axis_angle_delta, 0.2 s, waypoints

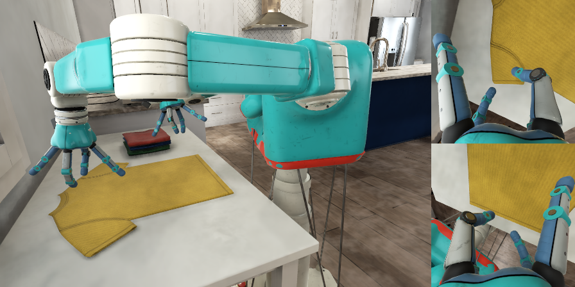R 370 -56 161, -21 29 -93, -23 -94 -24, 42, tips 0 -28 123, 94 0 110, 0 28 123, -94 0 110. L 567 236 144, 12 1 -99, 8 -100 0, 42, tips 0 28 123, 94 0 111, 0 -28 123, -94 0 110. Base. Camera 256 746 374, -1 -95 -32, -100 2 -6

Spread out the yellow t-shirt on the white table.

right position: -1.7 3.4 -0.8; rotation: 0.00 -0.31 0.95 14.3; thumb: 0.0 0.0 0.0; index: 0.3 0.0 -0.2; middle: 0.0 0.0 0.0; ring: -0.3 0.0 -0.2
left position: -0.5 0.4 -1.5; rotation: -0.08 0.18 0.98 6.3; gripper: 4.2; thumb: 0.0 0.0 0.0; index: 0.3 0.0 -0.3; middle: 0.0 -0.1 0.0; ring: -0.3 0.0 -0.2
base: 0.0 0.0 0.0
